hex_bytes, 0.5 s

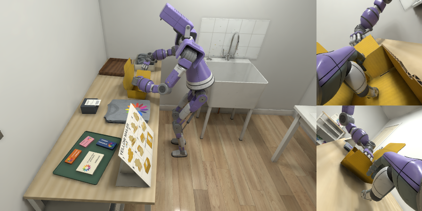R -119 927 1812, -29 80 -53, -12 -58 -80, 41, tips 15 19 124, 21 75 125, 4 75 125, -12 75 122. L -135 963 1633, 5 90 43, -12 44 -89, 55, tips 15 -12 124, 21 -82 125, 4 -82 125, -13 -83 122. Base. Camera 1796, 2 60 80, 100 -3 0

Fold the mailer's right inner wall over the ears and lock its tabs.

827AE38B57427FB8248367FD7D880080182080080082980080082780080080080080080080065880380880C800800800800800800800800800800800800
